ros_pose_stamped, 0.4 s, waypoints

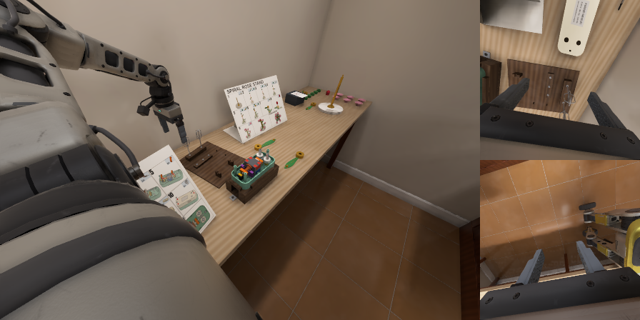R 328 -201 345, 0 0 -100, -100 0 0, 60. L 294 618 205, 0 0 -100, -11 99 0, 108. Base. Head 45 42. Camera 99 59 550, 52 53 -67, 71 -71 0
right_pose: {position: {x: 0.3284, y: -0.2006, z: 0.3451}, orientation: {x: 0.707, y: -0.708, z: 0.000, w: 0.000}}
right_gripper: {position: 0.0601}
left_pose: {position: {x: 0.2942, y: 0.6176, z: 0.2046}, orientation: {x: -0.057, y: 0.998, z: -0.002, w: 0.000}}
left_gripper: {position: 0.1081}
base: {forward: 0.0000, left: 0.0000, turn_left: 0.000}
head: {pan: 0.786, tilt: 0.735}

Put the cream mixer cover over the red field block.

right_pose: {position: {x: 0.3284, y: -0.2006, z: 0.3452}, orientation: {x: 0.706, y: -0.708, z: 0.000, w: 0.000}}
left_pose: {position: {x: 0.2942, y: 0.6175, z: 0.2047}, orientation: {x: -0.057, y: 0.998, z: -0.002, w: 0.000}}
base: {forward: -0.1039, left: 0.0000, turn_left: 0.003}
head: {pan: 0.784, tilt: 0.735}
